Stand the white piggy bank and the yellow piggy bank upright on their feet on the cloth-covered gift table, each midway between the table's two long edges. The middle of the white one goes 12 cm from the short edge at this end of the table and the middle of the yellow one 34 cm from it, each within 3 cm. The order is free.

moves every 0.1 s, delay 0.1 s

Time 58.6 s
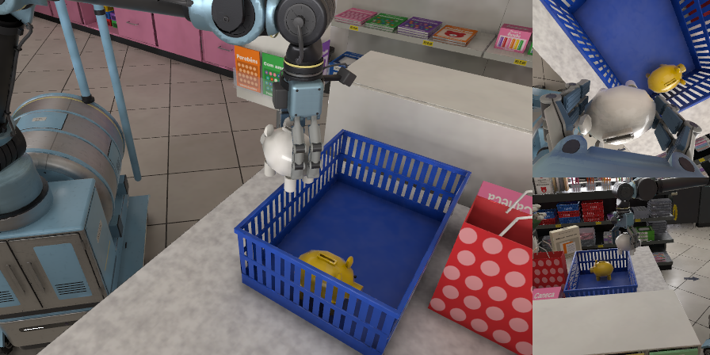C537 R516603405500600500518500402109

R482498501500482500500
R483498501500482501500
R483498500500482501500
R482499500499482500500
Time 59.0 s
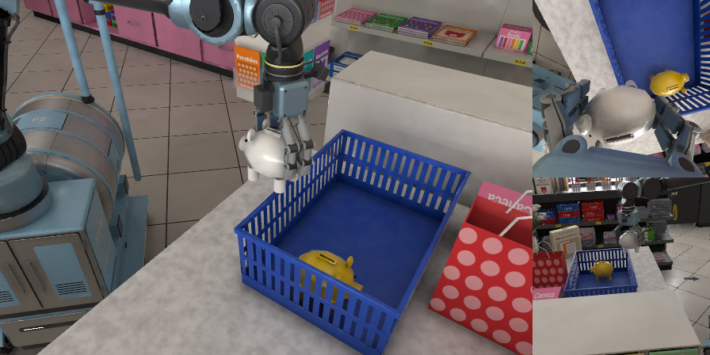C537 R508603405500600500545500411109

R482499501499482500500
R482499501500482501500
R483500500500482501500
R483501501500481500500
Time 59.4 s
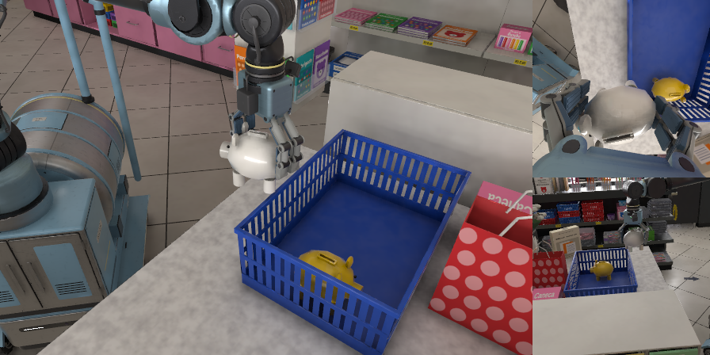C537 R500604405500600500568500427109

R483503501500481500500
R483504500499482501500
R484506500499482501500
R485507501500482500500
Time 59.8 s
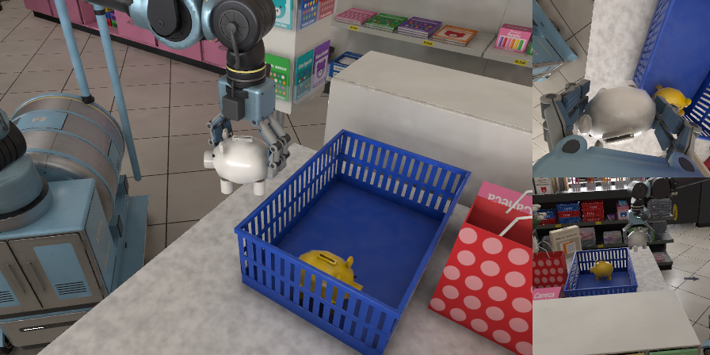C537 R493606404500600500586500449109

R487509501500482500500
R488511501500482500500
R490512501500482501500
R492513501499482501500
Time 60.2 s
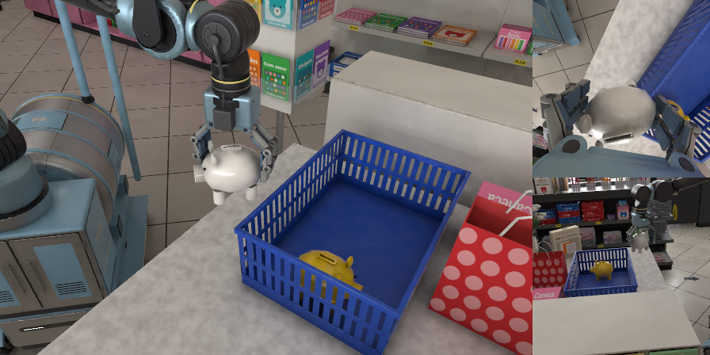C537 R487610404500600500597500475109

R494514501499482500500
R494515501500482500500
R496515500500482500500
R498515501500481500500
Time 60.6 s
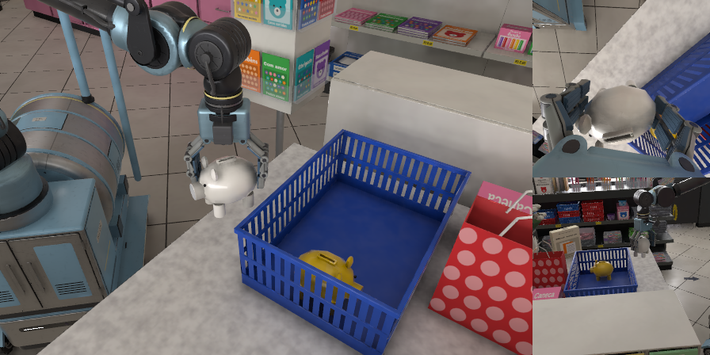C537 R484616404500600500600500499109

R499516501500481500500
R499516501499482500500
R499519501499484500500
R500523501500486500500
